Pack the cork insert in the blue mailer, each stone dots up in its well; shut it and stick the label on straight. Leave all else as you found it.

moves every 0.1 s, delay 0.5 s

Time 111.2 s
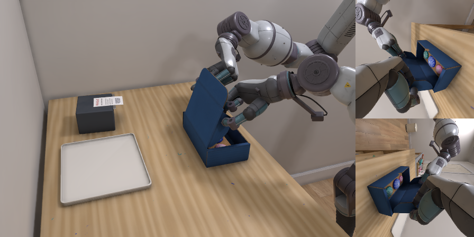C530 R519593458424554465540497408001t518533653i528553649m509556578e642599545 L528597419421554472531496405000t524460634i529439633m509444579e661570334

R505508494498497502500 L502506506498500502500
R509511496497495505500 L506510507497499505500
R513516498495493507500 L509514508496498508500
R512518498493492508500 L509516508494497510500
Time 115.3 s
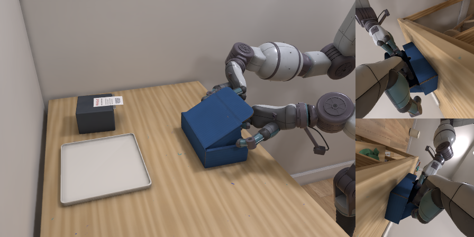C530 R527605461418524449552497415000t515539652i527557652m509556578e661602547 L536608419411523460540493409040t521485648i523403643m509445599e687592352

Lt499501500
Rt506520494i503481489 Lt499499500m500500497
L502499499t499497500m500500496
L505499498t500497500m500500496
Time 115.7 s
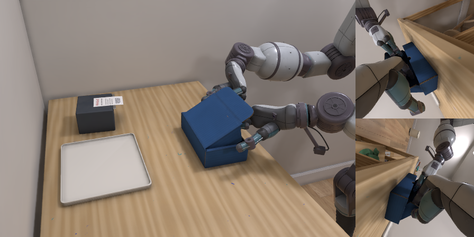C530 R527605461418524449552497415000t515539652i527557652m509556578e661602547 L536608419411523460540493409059t523498654i522391655m508445600e687592353

L514498496501499499500m500500495
L524498494502498497500m500499496
L536498490503496496500
L543495485504495494500m500500501
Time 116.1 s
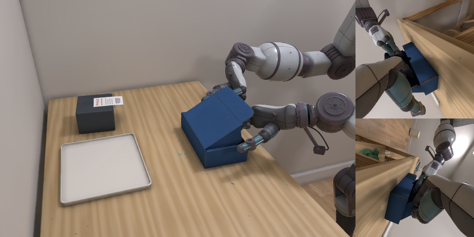C530 R527605461418524449552497415000t515539652i527557652m509556578e661602547 L536608419412523460540493409063t521499653i521387655m508445596e687592352

L542484480506492491500m500501502
L534470475508489488500
L522460473510487486500
Rt505519495i503480489 L512455471511486484500
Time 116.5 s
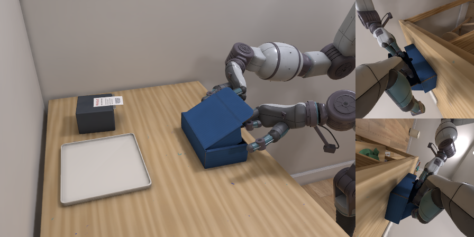C530 R527605461418524449552497415000t515539652i527557652m509556578e661602547 L546607417414527458542494410061t521497653i521387655m508445591e694591349

L496458480513482480500
L482467492516478475500
L467481508518477473500
L457494520517477474500
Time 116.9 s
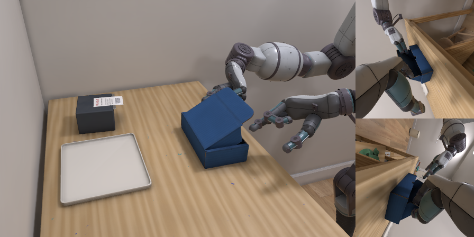C530 R527605461418524449552497415000t515539652i527557652m509556578e661602547 L561597407425545451553496416061t521497653i521387655m508446593e701587341

L451503527517477474500
L448506529517477473500e415484556
L446508530518477473500e417464533
L446508528518476473500e422450516
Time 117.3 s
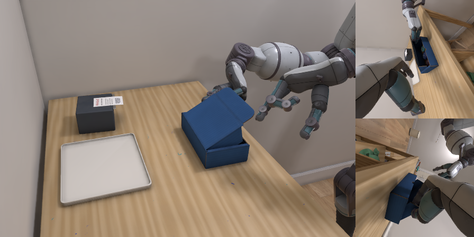C530 R527605461418524449552497415000t515539652i527557652m509556578e661602547 L557585402459575448573492432060t521497653i521387655m508446593e677587349

Rt505519495i504479488 L448509525518476474500e431446511
L452509524518478476500e442448514
L459509521516481480500e454454515
L468507516512485485500e466463514
